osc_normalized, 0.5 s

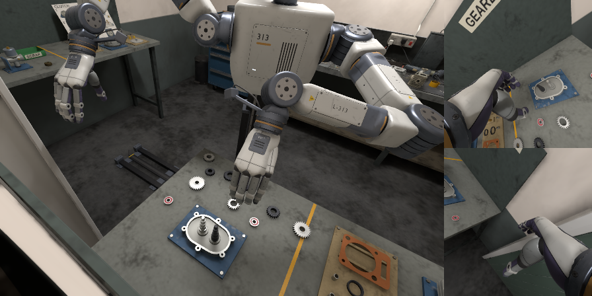R 389 -489 271, 0 0 -100, 100 0 0, 96, tips 15 -12 123, 21 106 124, 4 106 125, -13 107 122, -28 104 102. L 517 -36 217, 0 0 -100, -97 26 0, 56, tips 15 -14 124, 21 -83 125, 4 -85 125, -12 -84 122, -27 -85 109. Base. Camera 843 -54 607, -74 -9 -66, -18 98 7

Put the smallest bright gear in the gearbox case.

[0.000, 0.000, 0.000, 0.000, 0.000, 0.000, -1.00, 0.000, 0.000, 0.000, 0.000, 0.000, 0.000, 0.000, 0.000, 0.000, 0.000, 0.000, 0.000, 0.000, 0.000, 0.000, -0.382, -0.055, -0.728, -0.001, 0.003, -0.296, -0.10, -0.010, 0.113, 0.018, 0.000, -0.037, 0.003, 0.000, 0.000, 0.003, 0.000, 0.009, 0.000, 0.000, 0.000, 0.000, 0.000, 0.000, 0.000]
